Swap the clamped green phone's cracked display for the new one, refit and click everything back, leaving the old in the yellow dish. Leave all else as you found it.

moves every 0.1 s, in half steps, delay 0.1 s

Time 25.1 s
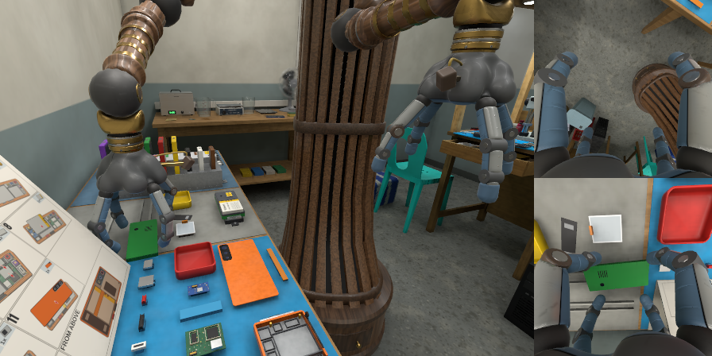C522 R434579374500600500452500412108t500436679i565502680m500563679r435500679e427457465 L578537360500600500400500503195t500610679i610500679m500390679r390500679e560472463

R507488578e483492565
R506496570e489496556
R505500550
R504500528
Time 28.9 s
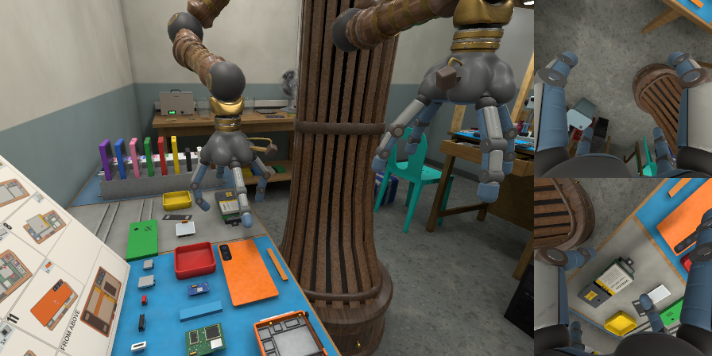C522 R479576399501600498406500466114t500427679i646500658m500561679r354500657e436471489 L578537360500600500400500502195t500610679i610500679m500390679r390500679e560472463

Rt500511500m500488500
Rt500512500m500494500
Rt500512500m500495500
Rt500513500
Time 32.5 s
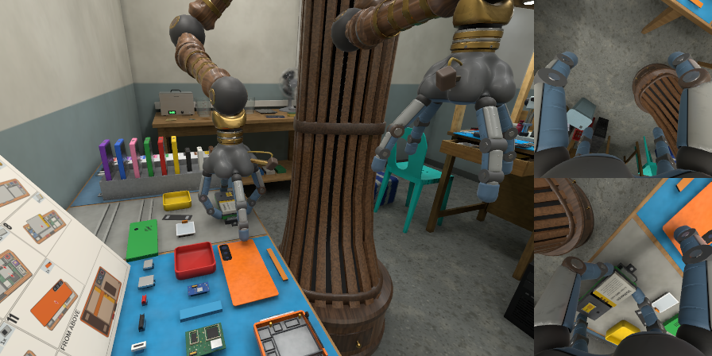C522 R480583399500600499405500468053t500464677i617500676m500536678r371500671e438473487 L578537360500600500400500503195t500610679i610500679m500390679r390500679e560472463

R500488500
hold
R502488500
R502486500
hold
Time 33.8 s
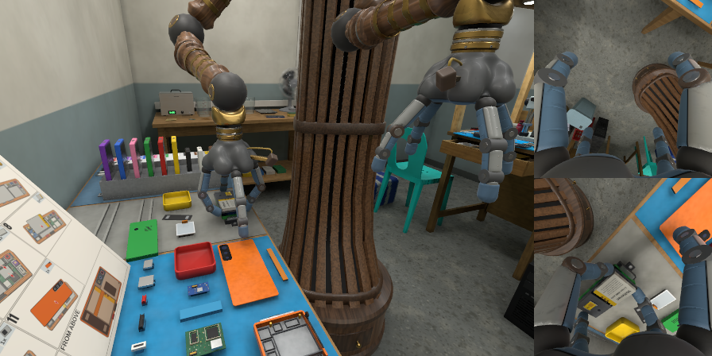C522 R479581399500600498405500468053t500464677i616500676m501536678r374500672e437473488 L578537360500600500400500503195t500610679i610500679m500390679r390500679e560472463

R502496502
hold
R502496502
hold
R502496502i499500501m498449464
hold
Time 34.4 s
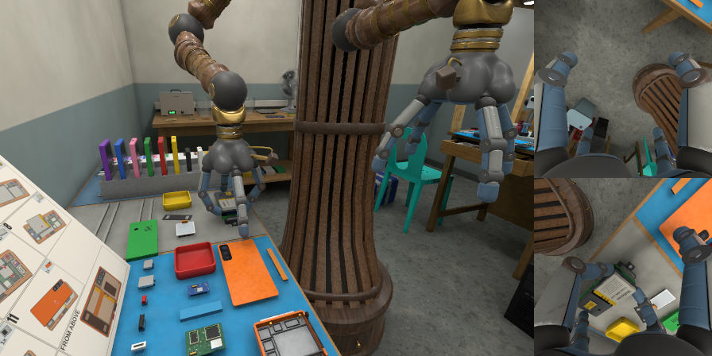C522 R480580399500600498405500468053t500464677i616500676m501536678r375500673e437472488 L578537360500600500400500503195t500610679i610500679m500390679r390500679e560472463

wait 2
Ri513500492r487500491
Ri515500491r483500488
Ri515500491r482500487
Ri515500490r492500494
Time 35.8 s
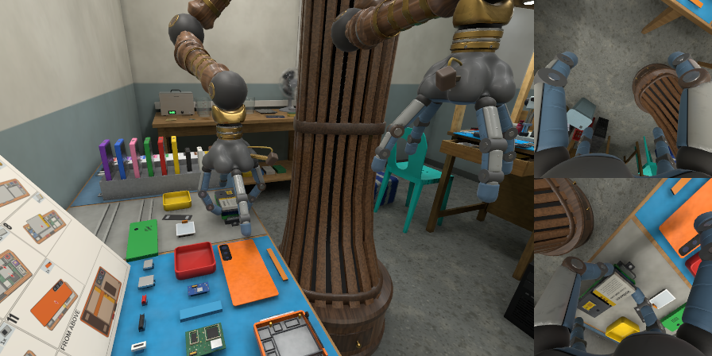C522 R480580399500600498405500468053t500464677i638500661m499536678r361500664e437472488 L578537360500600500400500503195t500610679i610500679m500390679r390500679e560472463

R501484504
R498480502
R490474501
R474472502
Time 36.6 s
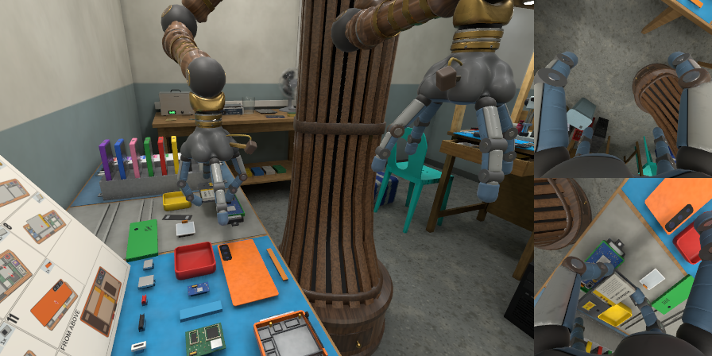C522 R465574399500600498405500468053t500464677i638500661m499536678r361500663e431466490 L578536360500600500400500503195t500610679i610500679m500390679r390500679e560472463

R388496495
R388498495e477470497
R389496487e478470485
R392496480500498502500e482476474
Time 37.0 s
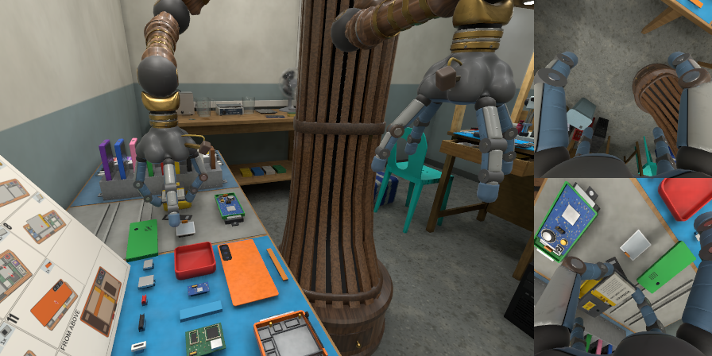C522 R440574397500600499406500467053t500464677i638500661m499536678r361500663e426460491 L578537360500600500400500503195t500610679i610500679m500390679r390500679e560472463

R394496474e487480465
R395498468e490484457
R397502468e495488448
R403510471e502498443
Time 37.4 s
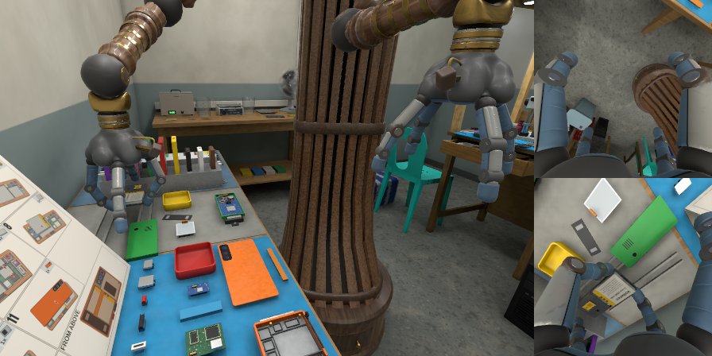C522 R417574390500600500406500466053t500464677i638500661m499536678r361500663e423455484 L578537360500600500400500503195t500610679i610500679m500390679r390500679e560472463

R433532479e513510446
R464552491e522524453
R488548498e522526467
R500532502e517518479
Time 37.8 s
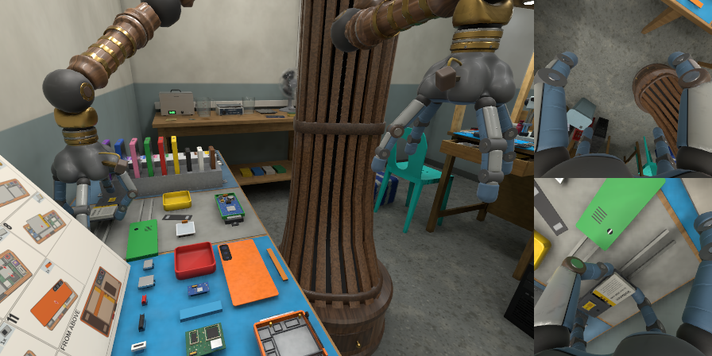C522 R403582386500600500406500466053t500464677i638500661m499536678r361500663e425456474 L578537360500600500400500503195t500610679i610500679m500390679r390500679e560472463

R506516503
hold
hold
hold
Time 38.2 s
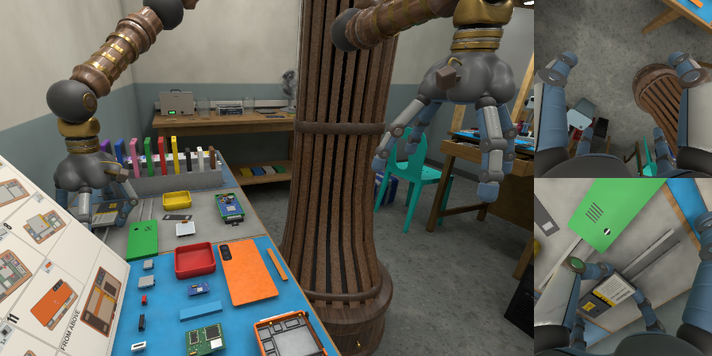C522 R403586386499600499406499466053t500464677i638500661m499536678r361500663e427458472 L578537360500600500400500503195t500610679i610500679m500390679r390500679e560472463

Rt500528485m500459476
Rt500510496i501500500m500485494
Rt500499500i500499500m500500501
Rt500499500i499500500m500501500
Rt500499500m500501500
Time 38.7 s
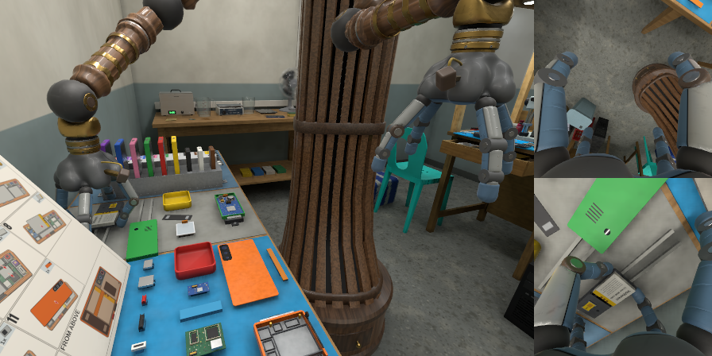C522 R403586386499600499406499466056t500462678i639500661m499537679r361500663e427458472 L578537360500600500400500503195t500610679i610500679m500390679r390500679e560472463

Rt500499499m500502499
Rt500496499i502500499m500504499
Rm500504499
Rt500498500i504500498m500504500r498500499
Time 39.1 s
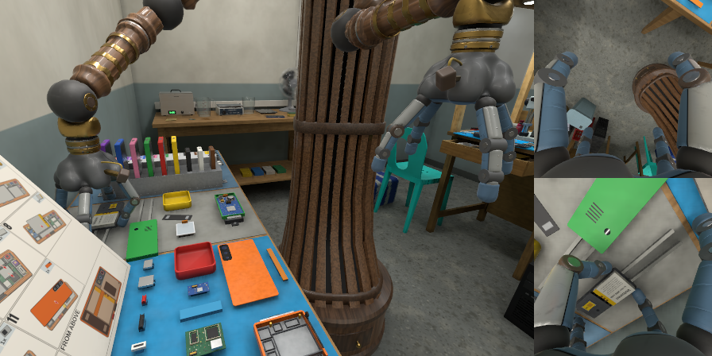C522 R403586386499600499406499466062t500459677i638500662m499540678r361500663e427458472 L578537360500600500400500503195t500610679i610500679m500390679r390500679e560472463

Rt500499501i505500498m500503501r496500497
Rt500499502r495500496
R502496502t500498502i501500500r496500497
R502494502i502500499r496500496
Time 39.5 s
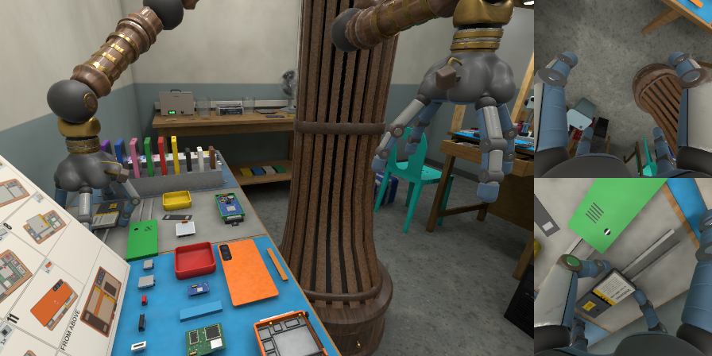C522 R403586386499600500406499466067t500457678i643500659m499544679r358500661e427458472 L578537360500600500400500503195t500610679i610500679m500390679r390500679e560472463

R502488502r498500498
R502480502t500499500
R502470502i501500499r499500499
R502460502
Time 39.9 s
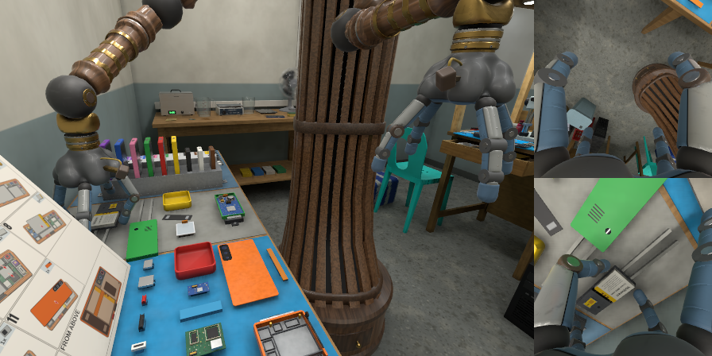C522 R403583386499600499406499466069t500455679i645500658m499544679r355500658e426458473 L578537360500600500400500503195t500610679i610500679m500390679r390500679e560472463

R503444504
R503430504e476468515
R505420503e472460516
R513426504500496500500e478466517
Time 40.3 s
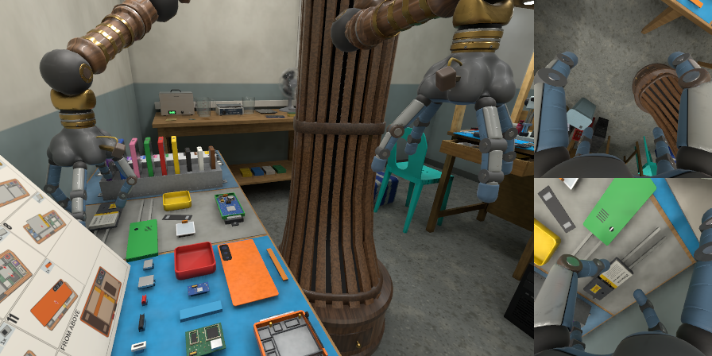C522 R403570386499600499406498466070t500455679i646500657m499544679r354500658e422452478 L578537360500600500400500503195t500610679i610500679m500390679r390500679e560472463

R530468510500484498500e491486511
R540514515502472498500
R540546513502466500500
R528556510502466500500
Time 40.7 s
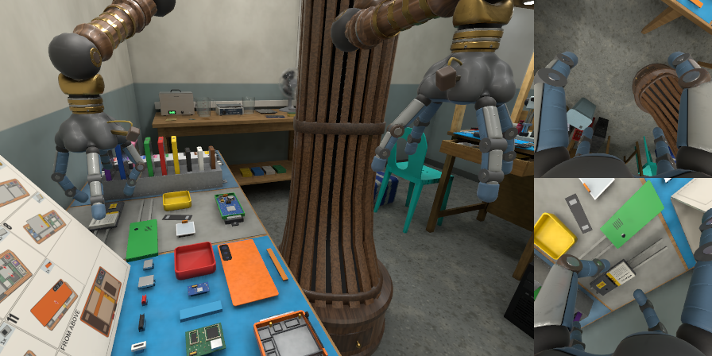C522 R409567388499600500412499453070t500455679i646500657m499544679r354500658e419448482 L578537360500600500400500503195t500610679i610500679m500390679r390500679e560472463

R517546506500470498500
R511528505500476500500
R507512505500486500500
hold
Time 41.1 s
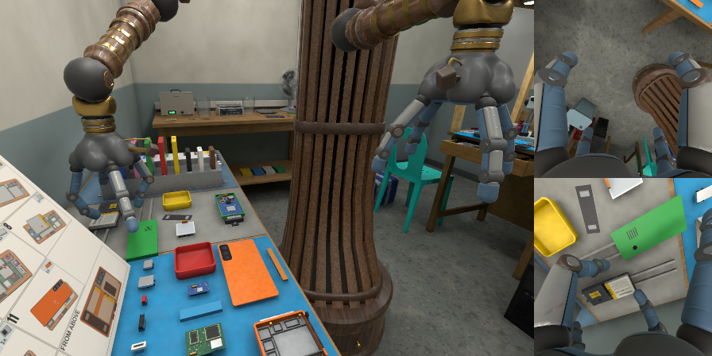C522 R413576389500600500424500436070t500455679i646500657m499544679r354500658e422452479 L578537360500600500400500503195t500610679i610500679m500390679r390500679e560472463

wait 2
Rm501501500
Rt500491503m501510503
Rt500470506m500531506
Rt500448503m500551503
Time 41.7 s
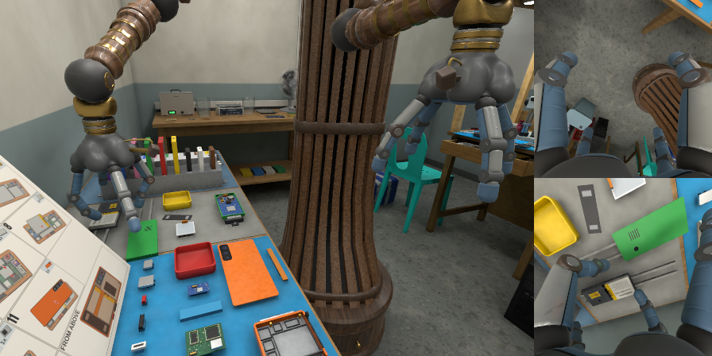C522 R413576389500600500424500435073t500453680i646500657m500546679r354500658e422452479 L578537360500600500400500503195t500610679i610500679m500390679r390500679e560472463

Rt500450497m500554497
Rt500466494m500538494
Rt500482495m500519495
hold
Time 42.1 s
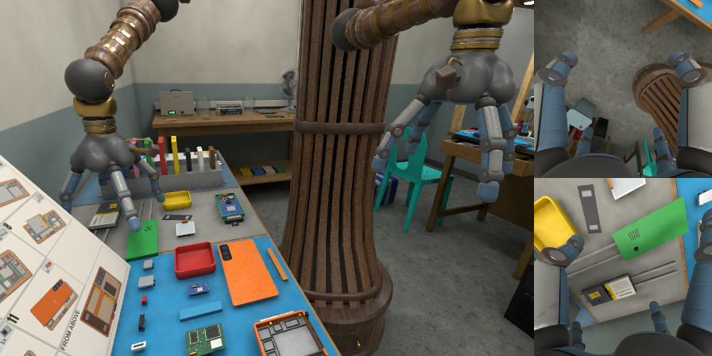C522 R413576389500600500424500435187t500397681i646500657m500603681r354500658e422452479 L578537360500600500400500503195t500610679i610500679m500390679r390500679e560472463

hold
Rt500501500
R504496501t500508500m500497500
R511494505t500514500m500492500
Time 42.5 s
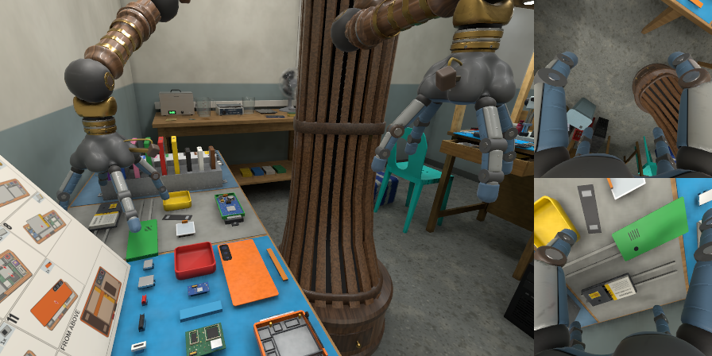C522 R413576389500600500424500435196t500389679i646500657m500609679r354500658e422452479 L578537360500600500400500503195t500610679i610500679m500390679r390500679e560472463

R521494509500498500500t500512500m500488500e496496503
R536496515500492500500t500509500m500489500e497496506
R549496522500484500500t500506500m500489500e498498512
R562498526500472500500t500504500m500489500e498496514
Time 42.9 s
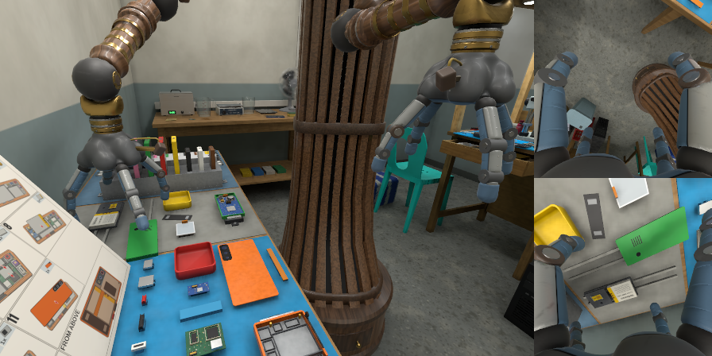C522 R417576391500600500426500433174t500404679i646500657m500597679r354500658e421451481 L578537360500600500400500503195t500610679i610500679m500390679r390500679e560472463

R571498529500464498500t500504500m500489500e496496513
R571498529500462498500t500506500m500489500e495494509
R571498529500462498500t500508500m500489500e497494505
R573498528500462498500t500508500m500489500e496492501
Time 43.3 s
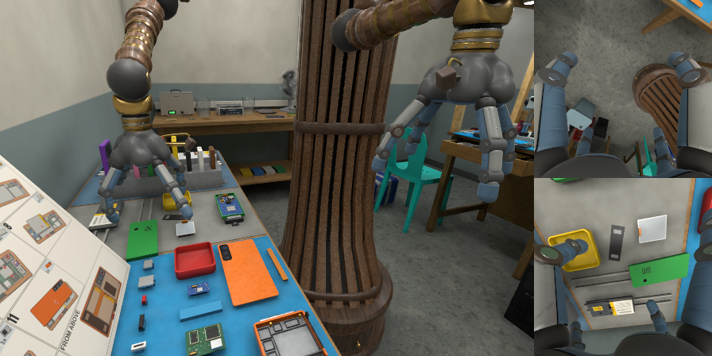C522 R431576396500600500444500417155t500410679i646500657m500585679r354500658e420450485 L578537360500600500400500503195t500610679i610500679m500390679r390500679e560472463

R574498528502462498500t500508500m500489500
R573498528502462498500t500507500m500488500
R571498529500462498500t500508500m500488500
R571498531500460498500t500508500m500488500
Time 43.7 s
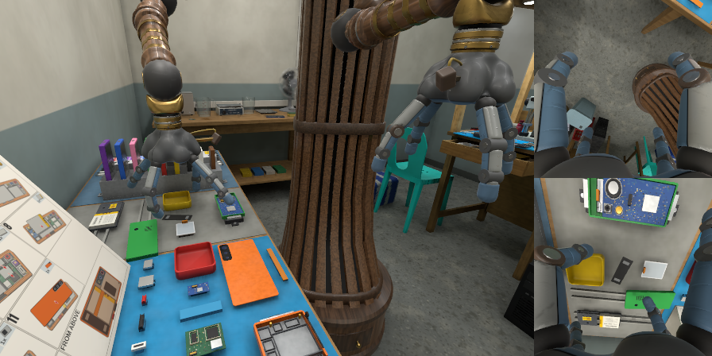C522 R447576402501600500471500404131t500420679i646500657m500571679r354500658e419448485 L578537360500600500400500503195t500610679i610500679m500390679r390500679e560472463

R573498530500460498500t500508500m500488500
R574500528500462498500t500509500m500488500
R570502527500462498500t500511500m500488500e498494472
R564506526502462498500t500512500m500487498
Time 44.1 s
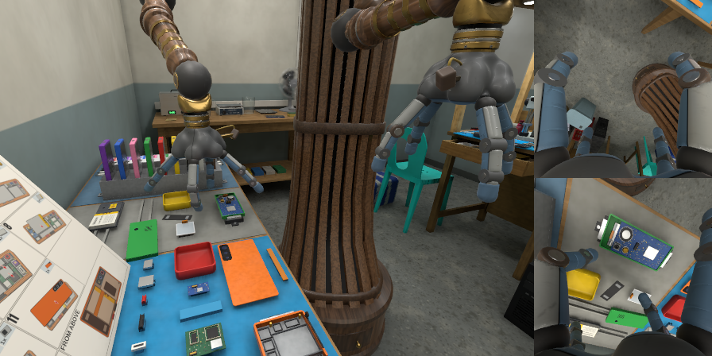C522 R462576408502600500501500400107t500430679i646500657m500557679r354500658e418447484 L578537360500600500400500503195t500610679i610500679m500390679r390500679e560472463

R554510523502464498500t500512500m500487493
R539510517500470500500t500512500m500488489
R526506511500478500500t500513500m500489487
R515502506t500513494m500489490
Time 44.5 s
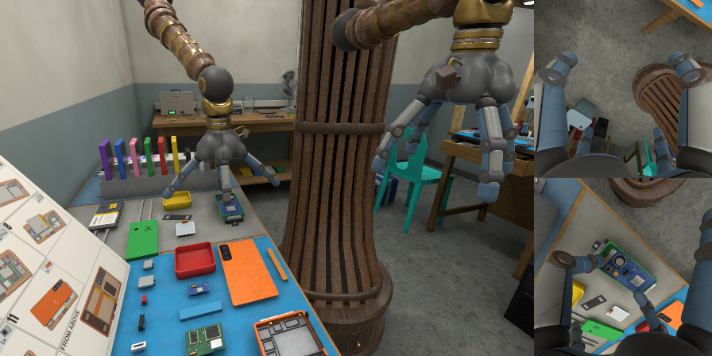C522 R473578413502600501527500404076t500446679i646500657m500541673r354500658e419447478 L578537360500600500400500503195t500610679i610500679m500390679r390500679e560472463

Rt500513489m500489494
Rt500511487m500489498
R500498502500500500500t500511489m500489499
Rt500510494m500488500
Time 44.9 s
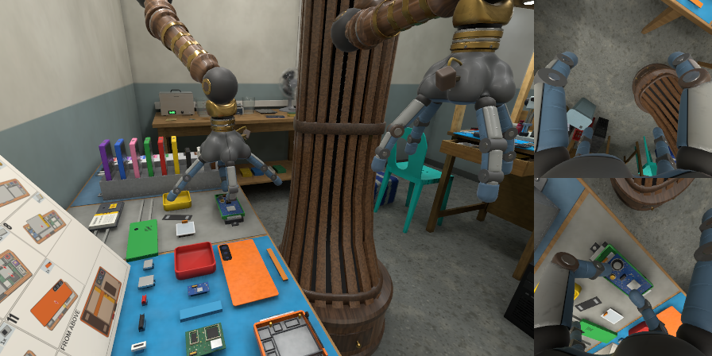C522 R475578413503600501532500405046t500463669i646500657m500528663r354500658e419447477 L578537360500600500400500503195t500610679i610500679m500390679r390500679e560472463

Rm500495500
Rt500505500m500495500
Rt500504500
Rt500504500
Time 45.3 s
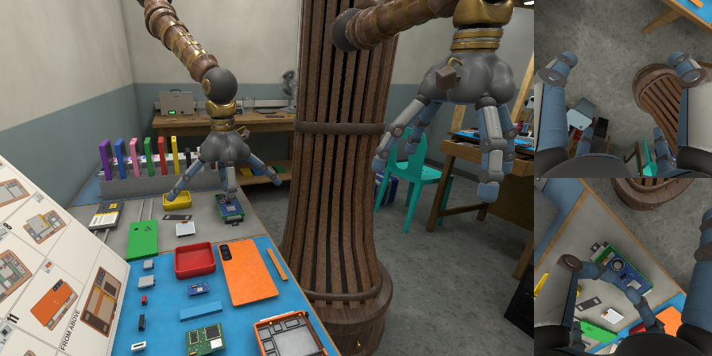C522 R475578413503600501532500405026t500472663i646500657m500518663r354500658e419447477 L578537360500600500400500503195t500610679i610500679m500390679r390500679e560472463

Rt500506500
Rt500506500
Rt500505500
Rm500499499
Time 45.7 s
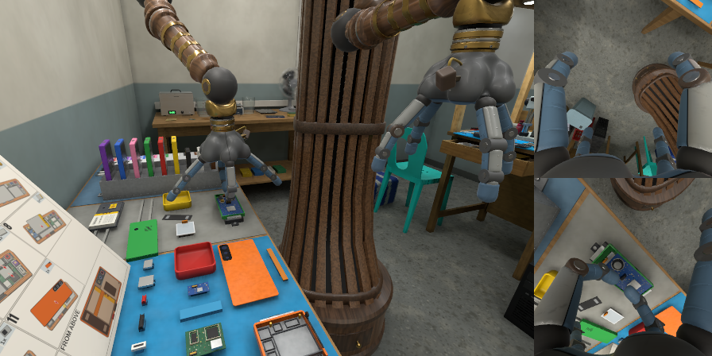C522 R475578413503600501532500405018t500479663i646500657m500516663r354500658e419447477 L578537360500600500400500503195t500610679i610500679m500390679r390500679e560472463

R502500502t500504497i497500502m500493496r502500502
R502510502t500502499i500500501m500498499r500500501
R502520502500498498500t500505497i496500503m500493496r504500504
R502522502t500501501i502500499m500503502r499500499
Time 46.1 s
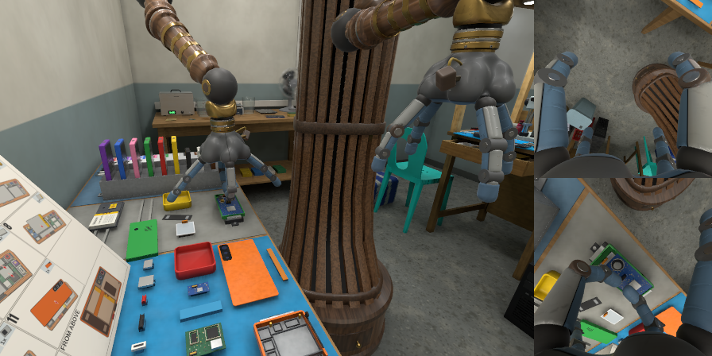C522 R475579413503600501532500405010t500483661i644500659m500512661r355500658e419447476 L578537360500600500400500503195t500610679i610500679m500390679r390500679e560472463

R502518502
R504510501
Rr497500497
hold
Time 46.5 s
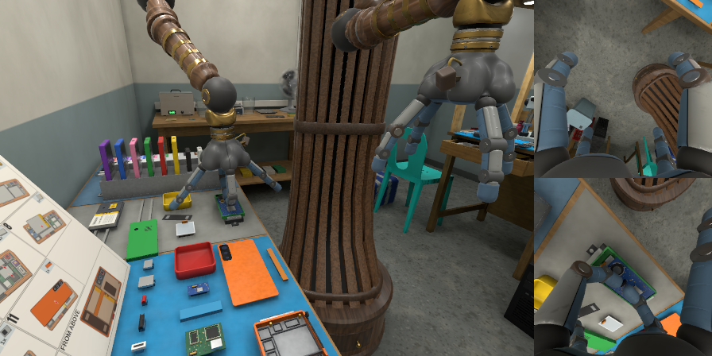C522 R475584413504600501532500405010t500485662i646500657m500515662r356500660e420449476 L578537360500600500400500503195t500610679i610500679m500390679r390500679e560472463

hold
Rt500503500m500497500r498500498
Rt500504500m500495500
Rt500504500
Rt500504500m500495500r497500497
